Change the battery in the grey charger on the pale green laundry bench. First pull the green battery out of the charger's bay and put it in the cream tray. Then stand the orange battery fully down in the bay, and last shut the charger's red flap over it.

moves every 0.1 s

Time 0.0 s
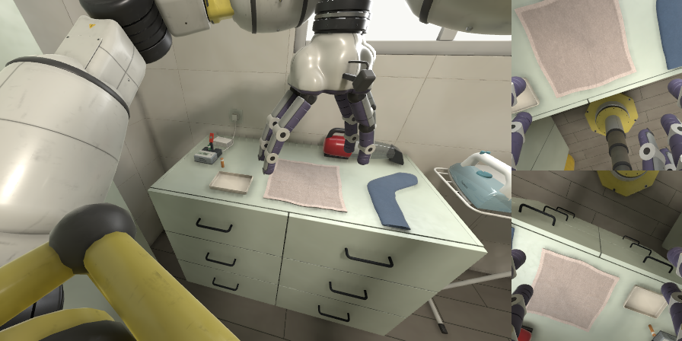C535 R534556347500600500401500483202t529383735i529616735m471616735r471384735e612496262 L553556384500600500582500443202t529617735i529383735m471383735r471617735e437491369

Lt500499500i500501500m500501500r500499500
R503500497 L503499501500500499500t500488500i500512500m500512500r500488500
R509500493 L507498502500500496500
R517500488 L511497503500500494500t500490500i500511500m500511500r500489500
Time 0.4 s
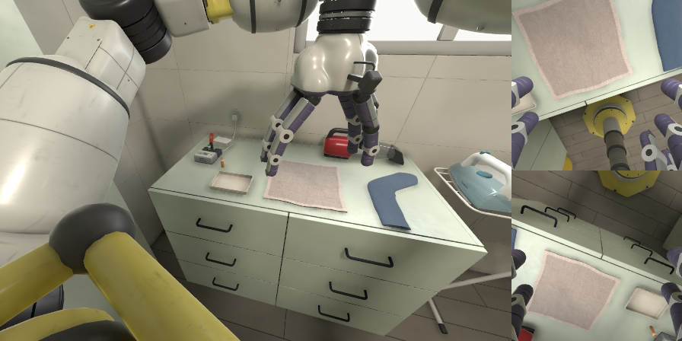C535 R536556345500600500401500483202t529383735i529616735m471616735r471384735e614496261 L555555384504600500582497443185t529605735i529395735m471395735r471605735e437491369

R523500483 L512496505500499492500t500494500i500511500m500511500r500489500
R530500477 L514494507500499490500t500495500i500511500m500511500r500489500
R535499473 L516492508499499487500t500494500i500511500m500511500r500489500
R536499471 L520492508499499485500t500493500i500511500m500511500r500489500
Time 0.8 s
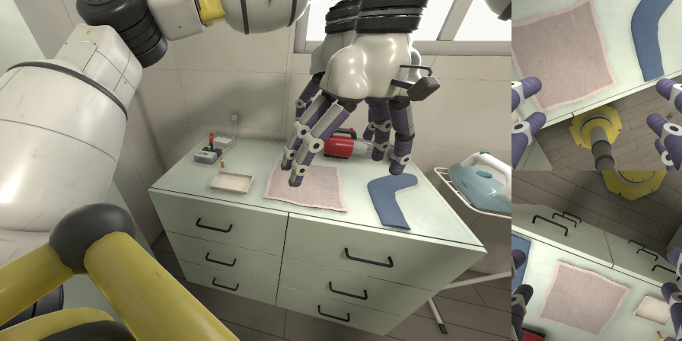C535 R549556335500600502401500483202t529383735i529616735m471616735r471384735e628496253 L562553387519598500582484445165t529598735i529408735m471408735r471592735e433494371

R537500471 L525491509499499483500t500492500i500511500m500511500r500489500
R537500471 L529490510498497481500t500492500i500511500m500511500r500489500
R538499471 L533489510496494478500t500492500i500511500m500511500r500489500e479515511
R535499472 L535489510494492477500t500491500i500511500m500511500r500489500e478518512
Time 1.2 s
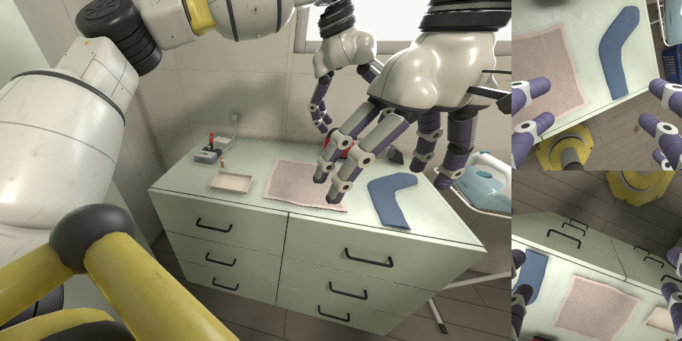C535 R565556323500600502401500483202t529383735i529616735m471616735r471384735e643497240 L576548391544590498578461451140t529587735i529422735m471422735r471578735e427499375

R531500475 L536490509492490476500t500491500i500511500m500511500r500489500e478522514
R524500481 L536492509490489476500t500491500i500511500m500511500r500488500e479525515
R517500487 L536493508488489475500t500491500i500512500m500512500r500488500e480528515
R510499492 L534494507486489475500t500490500i500512500m500512500r500488500e480530515
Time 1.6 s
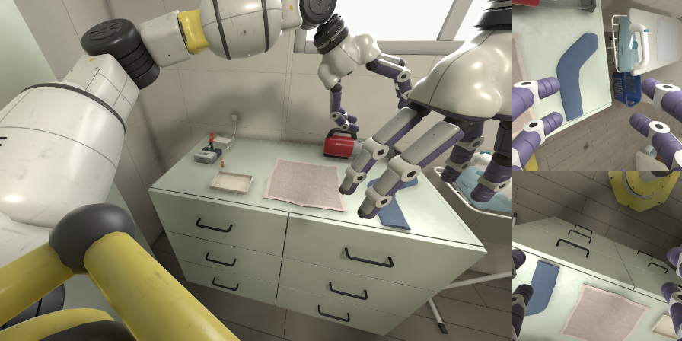C535 R574556315499600501401500483202t529383735i529616735m471616735r471384735e653499230 L594544394571571495567431471114t529575735i529435735m471435735r471564735e421507380

L532495506485489475500t500490500i500511500m500511500r500489500
L529494506484490476500t500490500i500505500m500505500r500495500
L526495506482490477500t500489500i500504500m500504500r500496500
L523494507480489477500t500488500
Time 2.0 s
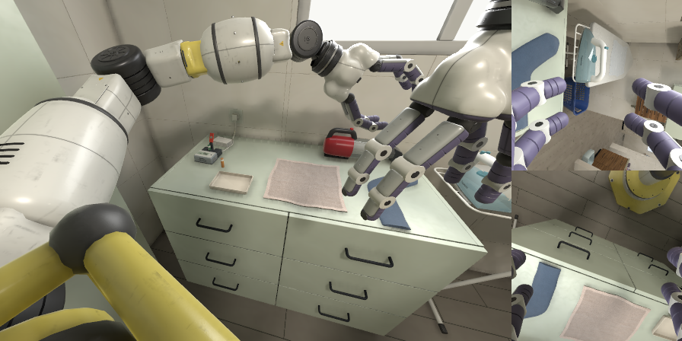C535 R575556315500600500401500483202t529383735i529616735m471616735r471384735e653499230 L607540397590544494544410501093t529562735i529443735m471443735r471557735e416519386

L519493507479489477500t500498499i500508499m500507499r500493499
L516486509479489477500t500491498i500517497m500517497r500483497
R500500500 L515479512477488475500t500495499i500505499m500505499r500495499
L511473513477489475500t500497501i500494501m500495501r500506501
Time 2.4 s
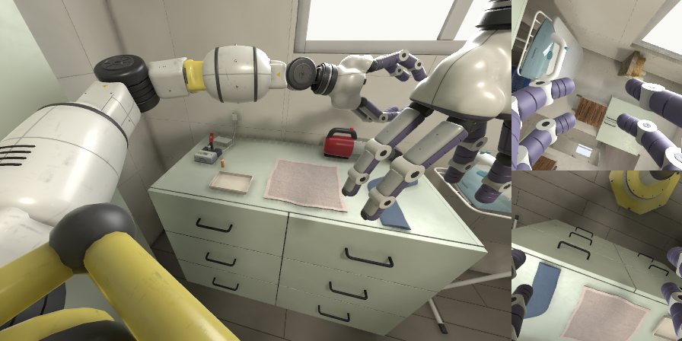C535 R575556315500600500401500483202t529383735i529616735m471616735r471384735e653499230 L615531402599511502509407536074t529553734i529454733m471454733r471546733e414524387

L506471513477490477500t500502501e505478492
L504477514477490482500m500493501e509478492
L504485513476491486500e512482493
L505492512476492489500e513484494
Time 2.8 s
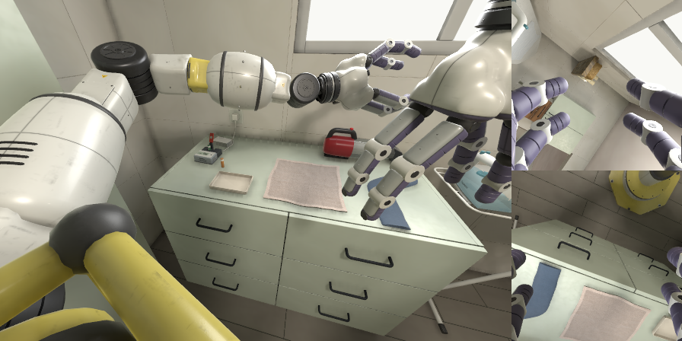C535 R575556315500600500401500483202t529383735i529616735m471616735r471384735e653499230 L616522408598489515482427566085t529555735i529445735m471445735r471555735e417518385

L505494511476493490500e514487495
L506495509476494492500e514488495
L507497508476494494500e514488494
L508497507476495495500e514487493
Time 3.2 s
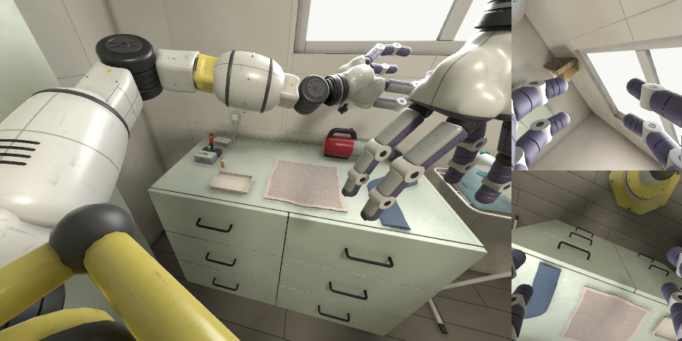C535 R575556315500600500401500483202t529383735i529616735m471616735r471384735e653499230 L619520412595486528469457585085t529555735i529445735m471445735r471555735e422514384

L508498505476496495500e514486493
L507499505476496496500
L507500505476496497500
L505500506476496497500
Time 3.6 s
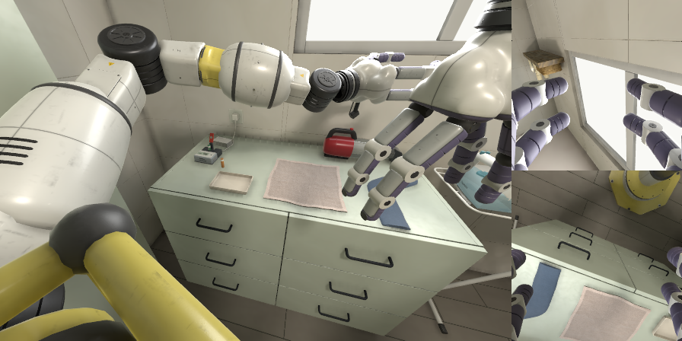C535 R575556315500600500401500483202t529383735i529616735m471616735r471384735e653499230 L622520416593491537463492592085t529555735i529445735m471445735r471555735e427510381

L504499507476496497500
L502499509476495496500
L501498510476495496500
L500498510477495496500e505483490
